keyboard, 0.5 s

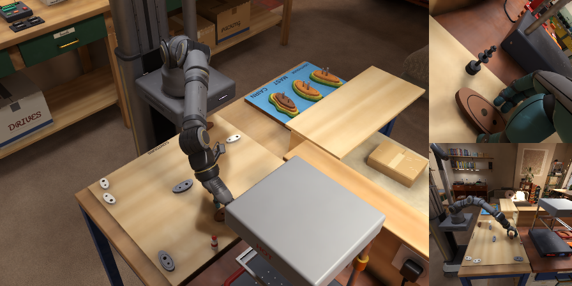R 5 891 672, 0 100 0, 58 0 -82, 40, tips 13 13 104, 18 65 105, 3 66 105. Base. Camera 916, -2 69 73, 100 2 0

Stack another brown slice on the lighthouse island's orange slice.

> f3 w1 x10 thumb 0 4 0 index 0 -6 0 middle 0 -3 0
